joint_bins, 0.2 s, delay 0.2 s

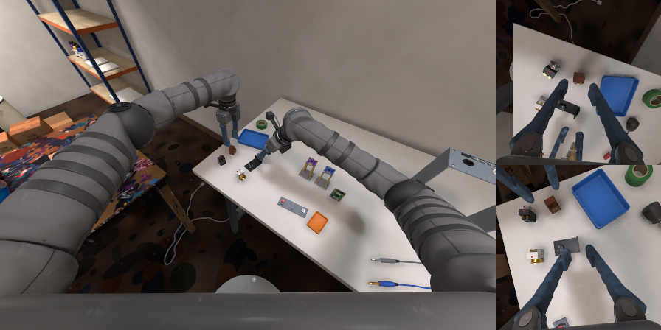R joints 52 30 -57 99 80 -92 40, 604 -73 72, 34 32 -88, 67 -74 0, 32. L joints 84 7 -92 46 120 -101 131, 678 71 87, -1 0 -100, 87 -49 -1, 44. Camera 96 0 621, 63 0 -78, 0 -100 0

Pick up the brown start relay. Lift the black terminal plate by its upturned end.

128 128 128 128 128 128 128 65 128 128 128 129 128 128 128 91
